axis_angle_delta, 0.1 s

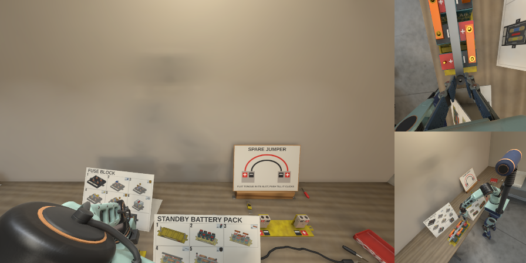R 256 395 117, 0 1 -100, 99 13 0, 24. Base. Camera 12 135 798, 90 0 -44, 0 -100 0

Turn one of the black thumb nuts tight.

position: -0.1 -0.1 0.0; rotation: -0.46 0.00 -0.89 1.1; gripper: 4.0
